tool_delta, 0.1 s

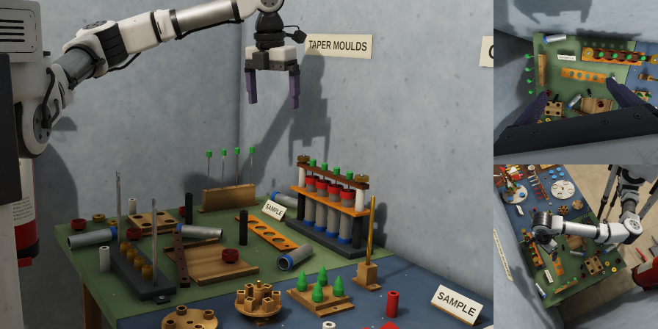R 63 137 1226, 9 99 10, 74 0 -67, 110. Base. Camera 1237, 1 23 97, 100 -3 0

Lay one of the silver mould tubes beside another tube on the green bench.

R542485536499505503500 B500500500
